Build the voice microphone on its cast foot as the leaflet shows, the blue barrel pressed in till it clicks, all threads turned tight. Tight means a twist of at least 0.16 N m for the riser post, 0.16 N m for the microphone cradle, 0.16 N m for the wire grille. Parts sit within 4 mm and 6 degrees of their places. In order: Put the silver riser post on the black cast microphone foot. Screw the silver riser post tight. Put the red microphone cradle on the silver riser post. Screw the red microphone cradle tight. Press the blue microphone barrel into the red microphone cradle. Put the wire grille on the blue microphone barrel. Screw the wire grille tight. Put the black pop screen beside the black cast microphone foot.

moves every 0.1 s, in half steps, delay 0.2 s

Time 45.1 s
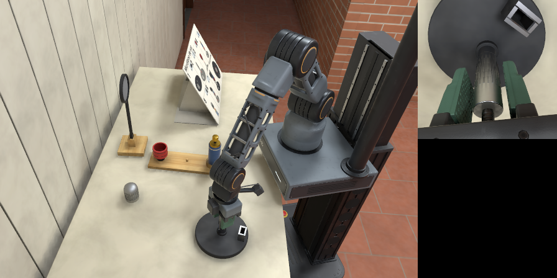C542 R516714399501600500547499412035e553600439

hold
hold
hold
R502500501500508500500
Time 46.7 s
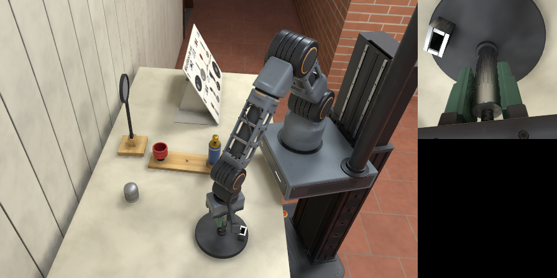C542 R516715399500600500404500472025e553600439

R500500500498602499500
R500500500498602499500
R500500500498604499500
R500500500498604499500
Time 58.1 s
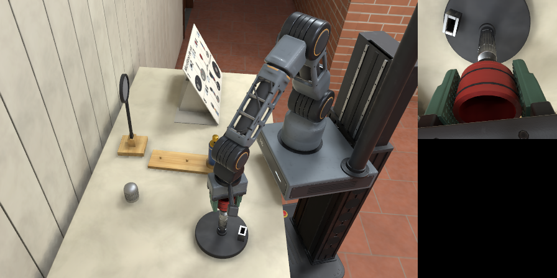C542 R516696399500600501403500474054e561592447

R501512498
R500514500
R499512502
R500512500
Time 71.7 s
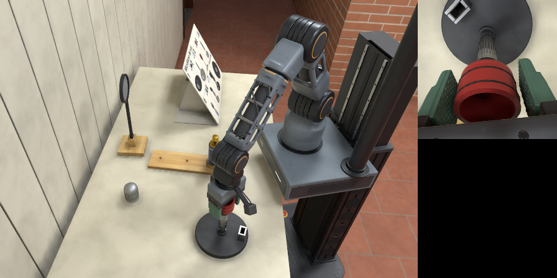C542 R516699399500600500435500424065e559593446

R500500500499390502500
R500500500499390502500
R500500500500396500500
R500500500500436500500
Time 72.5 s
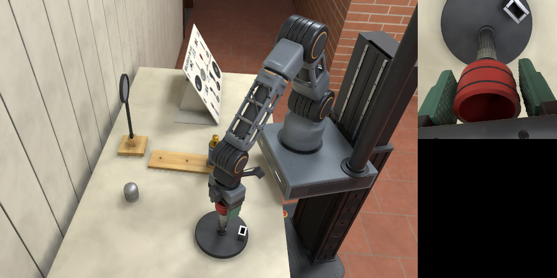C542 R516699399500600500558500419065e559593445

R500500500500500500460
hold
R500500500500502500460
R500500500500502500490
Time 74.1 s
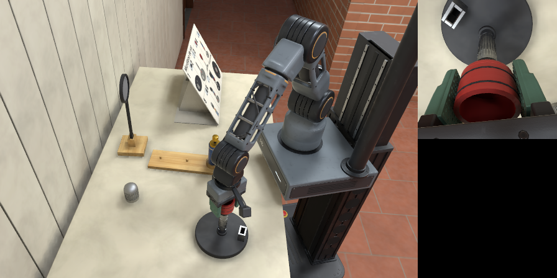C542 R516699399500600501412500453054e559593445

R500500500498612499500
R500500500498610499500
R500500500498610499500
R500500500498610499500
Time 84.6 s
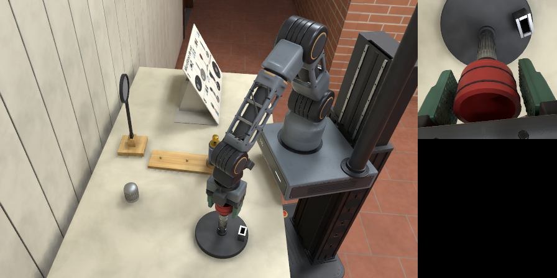C542 R516700399500600500586500449065e559594445

R500500500500416500500
R500500500500398500500
R500500500499396502500
R500500500499396502500
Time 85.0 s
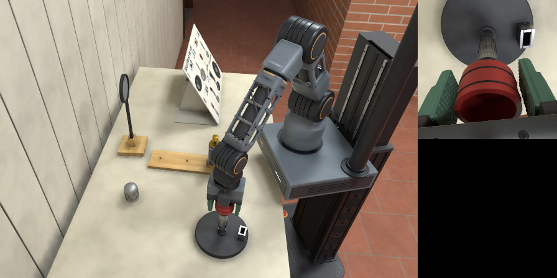C542 R516700399501600500599499490065e559594445

R502498501502396501500
R500498500502396501500
R500500500500396500500
R500500500500396500500
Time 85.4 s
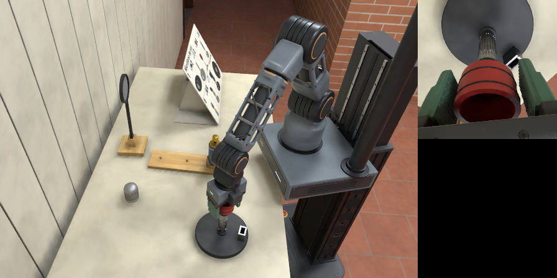C542 R516700399500600501577500563065e559593445

R500500500500396500500
R500500500500394500500
R500500500500396500500
R500500500500396500500
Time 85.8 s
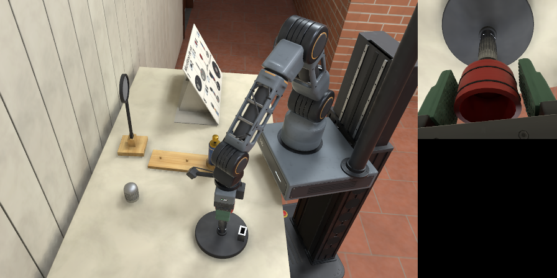C542 R516700399500600500509500600065e559593445

R500500500500396500500
R499500502500396500500
R499500502502396501500
R500500500502396501500
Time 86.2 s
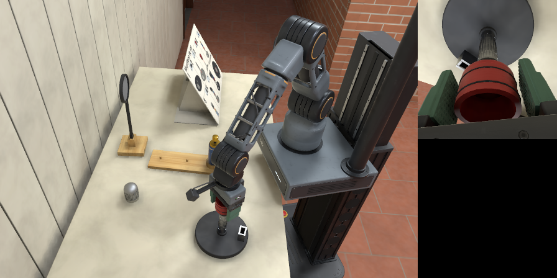C542 R516700399500600500436500577065e559593445

R501500498500394500500
R500500500500396500500
R500500500500396500500
R500500500500396500500
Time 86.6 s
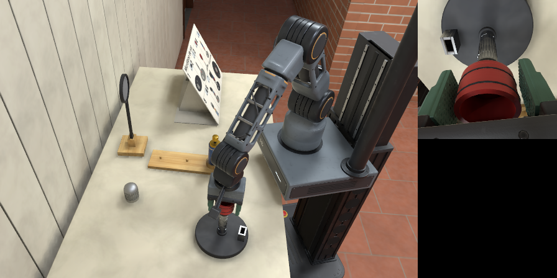C542 R516700399500600500400500508065e559594445

R500500500500396500500
R500500500500396500500
R500500500500396500500
R500500500499396502500
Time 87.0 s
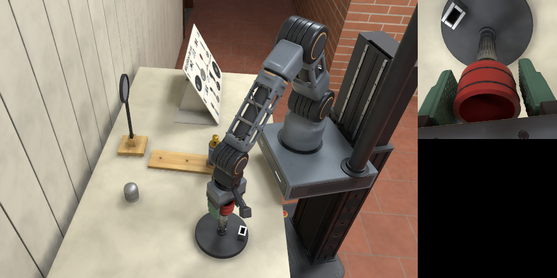C542 R516700399500600500424500435065e559594445

R500498500499396502500
R500498500500394500500
R500500500500402500500
R499500502500440500500
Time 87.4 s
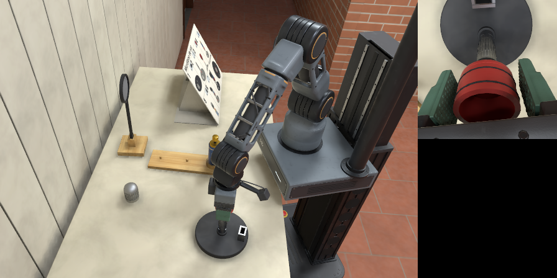C542 R516700399500600500493500400065e559593445

R499500502500480500500
R500500500
R500500500500500500460
R500500500500500500460
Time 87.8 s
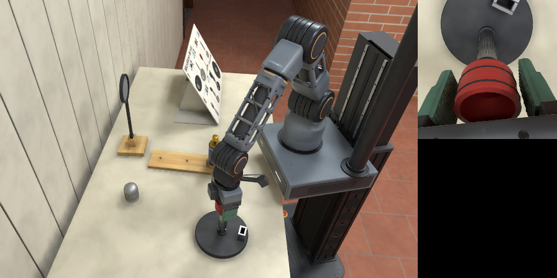C542 R516700399500600500530500405065e559593445

R500500500500500500460
hold
R500500500500500500460
R500500500500500500460
R500500500500508500490
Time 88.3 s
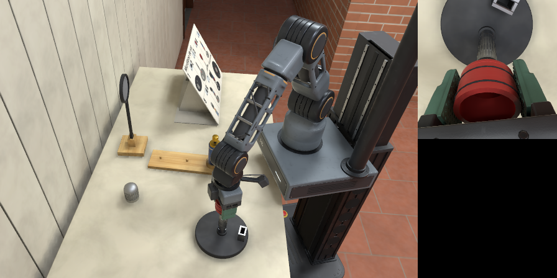C542 R516700399500600500530500405054e559594445

R500500500500546500490
R500500500500586500490
R500500500500606500500
R500500500500610500500
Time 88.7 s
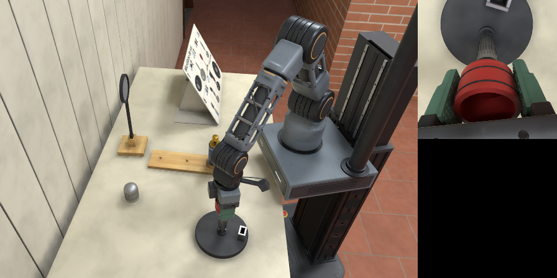C542 R516700399500600500507500400054e559594445

R500500500500610500500
R500500500500610500500
R501500498500608500500
R501500498500608500500
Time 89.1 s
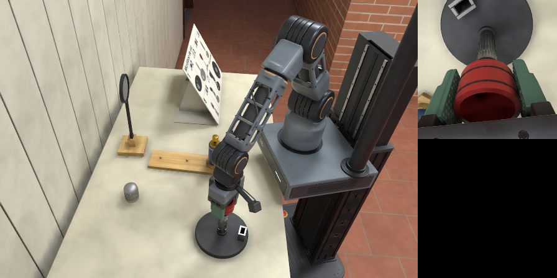C542 R516700399500600500431500427054e559593445

R500500500498610499500
R500500500498610499500
R501500498498608499500
R501500498498608499500
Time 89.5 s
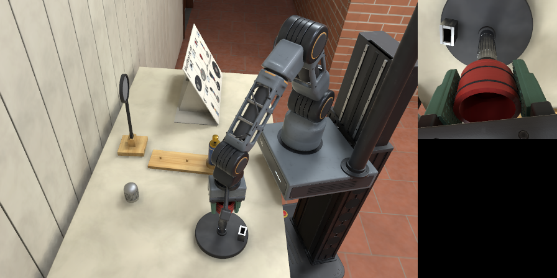C542 R516700399499600500400499502054e559593445

R498500499498610499500
R498500499498610499500
R498500499498610499500
R498500499498610499500
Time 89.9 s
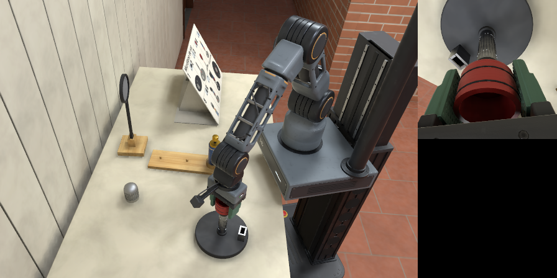C542 R516700399500600501433499574054e559594445

R498500499498608499500
R498500499497602500500
R498500499497564500500
R498500499497524500500
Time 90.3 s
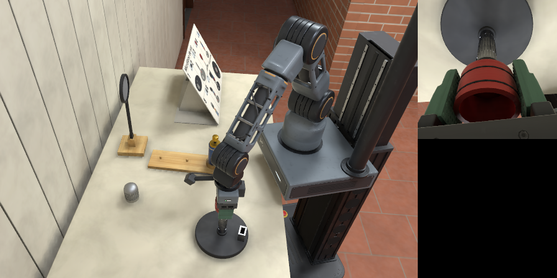C542 R516700399500600501508499600054e559594445

R500500500500508500500
hold
hold
R500500500500504500518
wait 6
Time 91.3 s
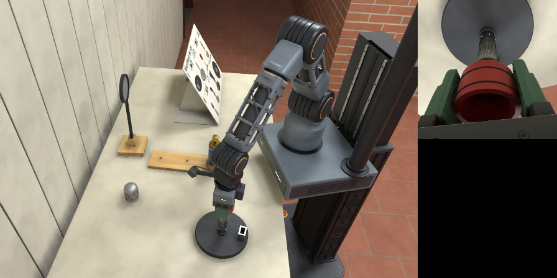C542 R516700399500600501525500597054e559594445

hold
hold
hold
hold
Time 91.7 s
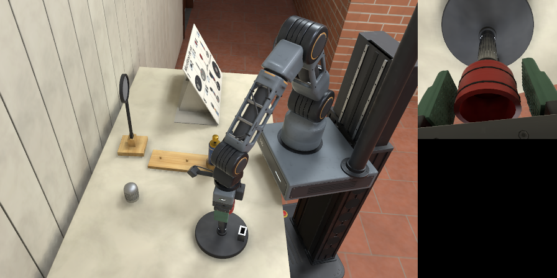C542 R516700399500600500526500596072e559594445

hold
R500488500
R500474500
R500454500
R500438500500498500500
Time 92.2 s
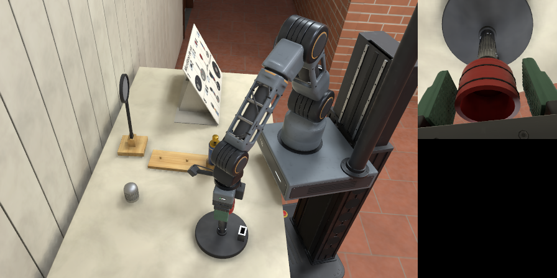C542 R516698399500600501527499596072e559593445

R496424502497492500500
R490416507493486502503
R474412521492478504500
R459416532491472506500
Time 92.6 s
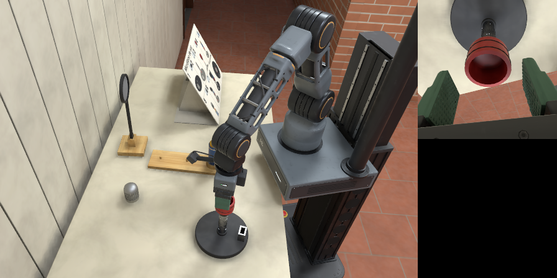C542 R516684400499600499523501597072e564589451

R442432544489472504500
R431448556491472506500
R422462564492474507500
R420470567491474508500
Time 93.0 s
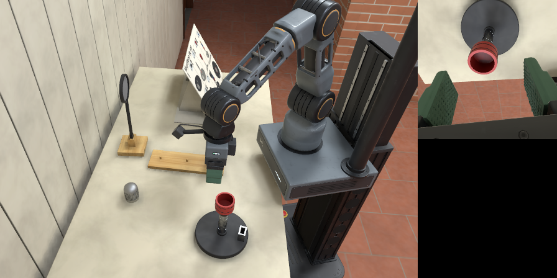C542 R506667408497599490503510599075e569585460

R421476568491474508500
R422478571491474508500
R426482575493472510500
R433488580492470511500
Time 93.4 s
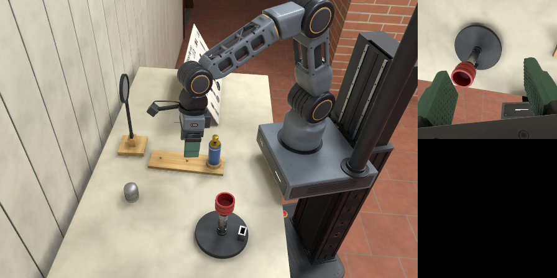C542 R489661423494598483482516597075e566585465

R450498583490470513500
R468510586491468516500
R491524586491468516500
R509534582491468516500
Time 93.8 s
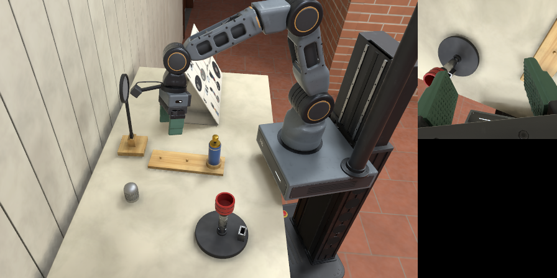C542 R476659441491596474460521589075e560586470

R530546577494470515500
R545552574494472515500
R557558568494472515500
R563560562495474514500
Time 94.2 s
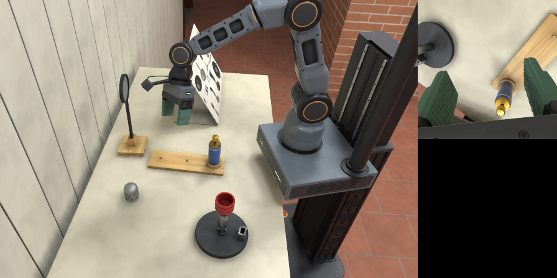C542 R480668458487593465438520575075e562585475

R567562558495476514500
R568560556496478515500
R568560556496478515500
R568562556495478514500
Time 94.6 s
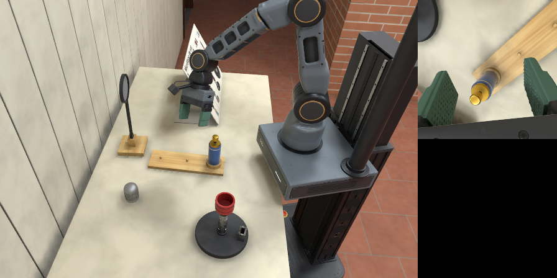C542 R494681471484589457423516561075e567584480

R568562556495478514500
R566560552496476515500
R555560534498476516500
R539558514496480515500
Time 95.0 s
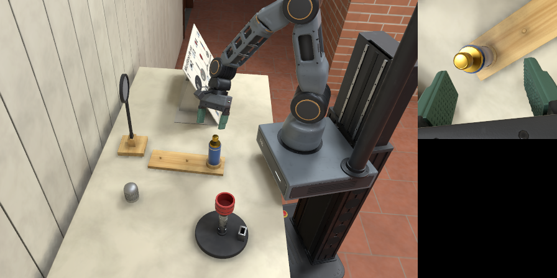C542 R509694483482585450412509547075e566585485

R519544494497486510500
R506526485500490507500
R500510487
hold
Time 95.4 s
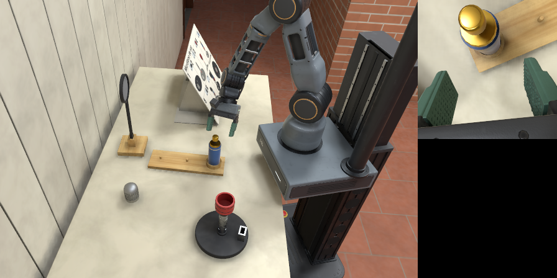C542 R516705485480581445406501535075e559588492

hold
hold
R496504492
R493508482
R489514472
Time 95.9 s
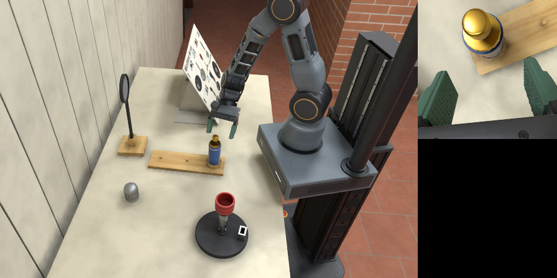C542 R516706484480581445406500534075e558589493

R486518462
R486520462
R488518463
R490514473500500500500
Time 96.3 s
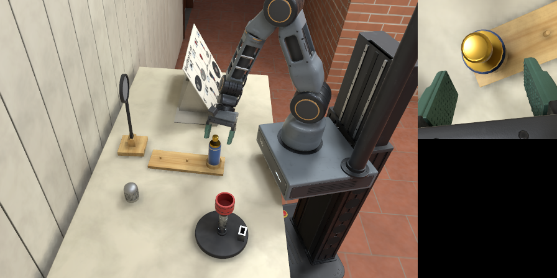C542 R513708478480581446406500534075e554590491

R493510482
R497504490
R500500497
hold
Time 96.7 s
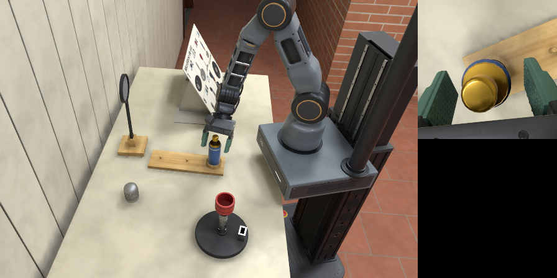C542 R511712472480581446406500534075e549592489

R499500502500500500460
R500500500500500500460
R500500500500500500460
hold
R500500500500500500460
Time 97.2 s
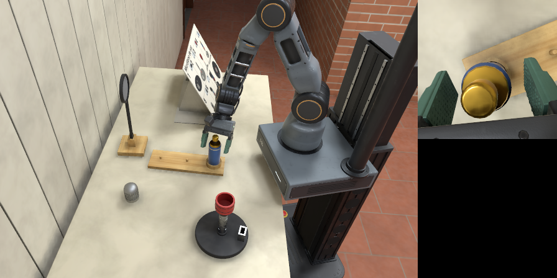C542 R511712472480581445406500534075e549592489

R500500500500500500460
R500500500500500500460
R500500500500500500460
R500500500500500500490
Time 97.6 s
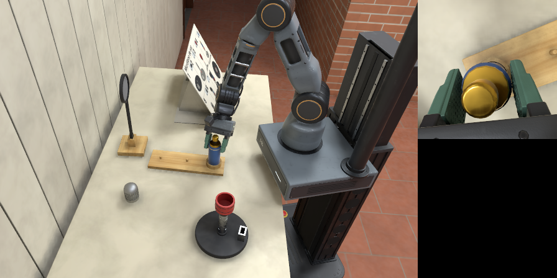C542 R511712472480581445406500534045e549592489

R500500500500500500490
R500500500500500500490
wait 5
R500488500
R500472500
R500448497500498500500
R498426493
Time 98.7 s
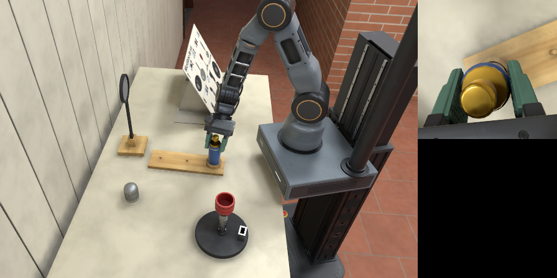C542 R511711472480581446406500534044e550592488

R492412481500496500500
R486408465499494502500
R478416443499492502500
R471430428497492500500
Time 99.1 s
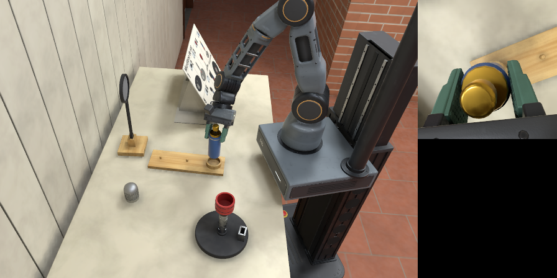C542 R510697470481582446405500532044e564585483

R470446417498494499500
R468458409500494500500
R475464404499494502500
R484466401497494500500
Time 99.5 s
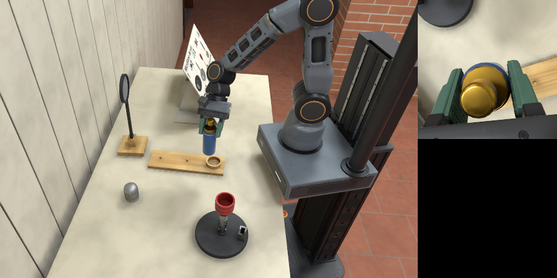C542 R505681455485582445404500527044e574582477

R497466400497494500500
R510466400499494502500
R524466401499494502500
R535468404497494500500
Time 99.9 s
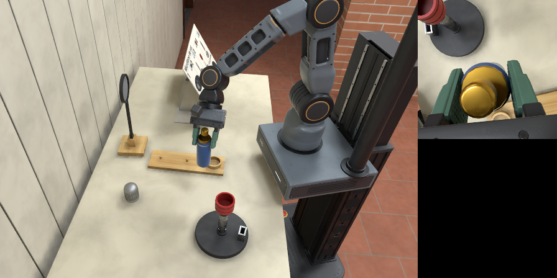C542 R501674434487582444403500523044e574582474

R542468407497494500500
R546472412498494499500
R545486424498494499500
R537504438499494502500
